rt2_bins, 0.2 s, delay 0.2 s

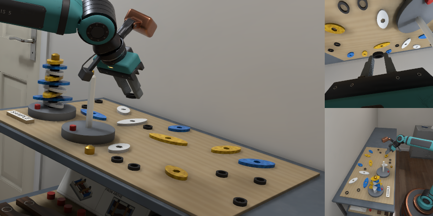R 641 -85 178, 61 21 -77, -34 94 -1, 28. Base. Camera 61 -1079 417, 55 80 -23, 84 -54 11

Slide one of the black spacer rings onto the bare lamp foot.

0 122 161 143 129 127 145 213 128 128 128
